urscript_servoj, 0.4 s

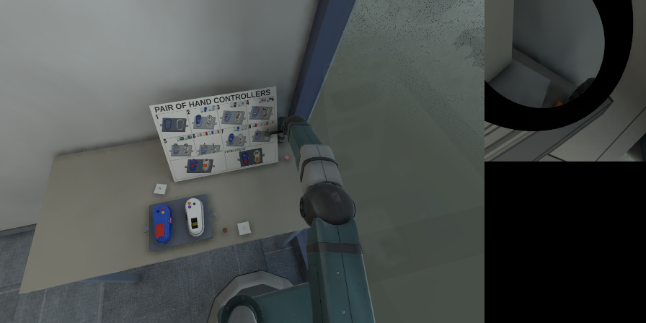R joints -75 77 43 23 3, 241 757 -2, -3 1 -100, 29 96 0, 12, tips 17 28 106, 18 65 107, 6 44 68. Torso joints 579. Base. Head 77 60. Camera -45 238 764, 11 48 -87, 98 -22 0
servoj([-1.3144, 1.3439, 0.7555, 0.3966, 0.0536])
rq_move(224)
set_thumb([0.017, 0.028, 0.106])
set_index([0.018, 0.065, 0.107])
set_middle([0.006, 0.044, 0.068])
set_torso([0.579])
set_base([0.000, 0.000, 0.0000])
set_head([1.3491, 1.0513])

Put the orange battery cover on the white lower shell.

servoj([-1.3057, 1.2603, 0.8650, 0.3705, 0.0466])
rq_move(229)
set_thumb([0.017, 0.028, 0.105])
set_index([0.018, 0.063, 0.107])
set_middle([0.006, 0.044, 0.069])
set_base([0.000, 0.000, 0.0001])
